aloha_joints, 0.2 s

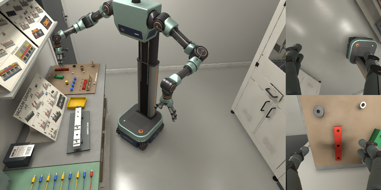R joints -2 59 70 -117 77 119, 383 -629 101, 1 1 -100, 73 68 2, 106, tips 0 -62 146, 12 61 147, -12 61 147. L joints -13 64 100 -118 81 -81, 378 502 138, 0 0 -100, 0 -100 0, 126, tips 0 75 145, 12 -74 147, -12 -74 147. Torso joints 880. Base. Camera 1136 901 1046, -59 -46 -66, -62 79 1
[-0.231, 1.113, 1.746, -2.059, 1.420, -1.413, 1.00, 0.000, 0.075, 0.145, 0.012, -0.074, 0.147, -0.012, -0.074, 0.147, -0.030, 1.035, 1.215, -2.050, 1.352, 2.078, 0.84, 0.000, -0.062, 0.146, 0.012, 0.061, 0.147, -0.012, 0.061, 0.147, 0.880, 0.000, 0.000, 0.000]

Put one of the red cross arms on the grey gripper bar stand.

[-0.232, 1.113, 1.746, -2.058, 1.419, -1.412, 1.00, 0.000, 0.075, 0.145, 0.012, -0.074, 0.147, -0.012, -0.074, 0.147, 0.024, 0.998, 1.165, -2.095, 1.366, 2.044, 0.72, 0.000, -0.056, 0.146, 0.012, 0.050, 0.147, -0.012, 0.050, 0.147, 0.880, 0.000, 0.000, 0.000]
